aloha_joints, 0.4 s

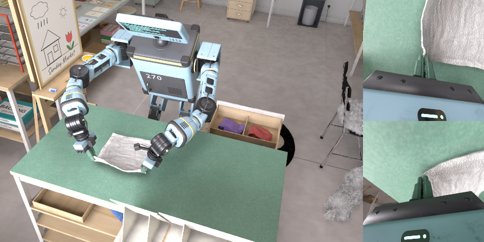R joints 116 22 -101 52 -68 71 -63, 667 -161 850, 1 31 -95, -100 3 0, 3. L joints 106 14 -74 45 94 -80 -66, 672 102 858, -1 -41 -91, -100 4 0, 3. Torso joints 387. Base. Camera 1673 530 2019, -76 -20 -63, -28 96 4
[1.850, 0.253, -1.289, 0.778, 1.644, -1.394, -1.146, 0.02, 2.028, 0.386, -1.757, 0.910, -1.188, 1.232, -1.099, 0.03, 0.387, 0.000, 0.000, 0.000]

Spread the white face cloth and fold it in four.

[1.912, 0.368, -1.327, 1.065, 1.653, -1.422, -0.957, 0.00, 2.106, 0.497, -1.761, 1.140, -1.212, 1.226, -0.974, 0.00, 0.386, 0.000, 0.000, 0.000]
